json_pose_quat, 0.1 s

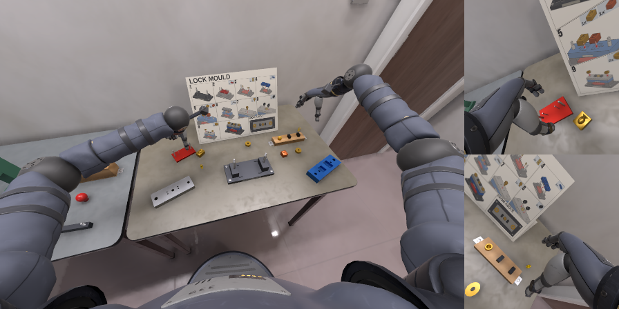R 699 -392 143, 0 0 -100, 91 41 0, 96, tips 15 -12 123, 21 106 124, 4 106 125, -13 107 122, -28 104 102. L 609 177 86, 2 1 -100, -83 -56 -2, 70, tips 15 -4 124, 24 -89 125, 6 -89 125, -10 -40 66, -22 -39 60. Camera 127 -6 566, 63 -5 -77, -7 -100 0
{"right": {"position": [0.699, -0.392, 0.143], "rotation": [0.001, -0.543, -0.840, 0.001], "gripper": 0.096, "thumb": [0.015, -0.012, 0.123], "index": [0.021, 0.106, 0.124], "middle": [0.004, 0.106, 0.125], "ring": [-0.013, 0.107, 0.122], "little": [-0.028, 0.104, 0.102]}, "left": {"position": [0.609, 0.177, 0.086], "rotation": [0.009, -0.883, 0.470, -0.009], "gripper": 0.070, "thumb": [0.015, -0.004, 0.124], "index": [0.024, -0.089, 0.125], "middle": [0.006, -0.089, 0.125], "ring": [-0.010, -0.040, 0.066], "little": [-0.022, -0.039, 0.060]}}

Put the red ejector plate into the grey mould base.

{"left": {"position": [0.610, 0.178, 0.083], "index": [0.024, -0.090, 0.125], "ring": [-0.010, -0.040, 0.067], "little": [-0.021, -0.040, 0.060]}}
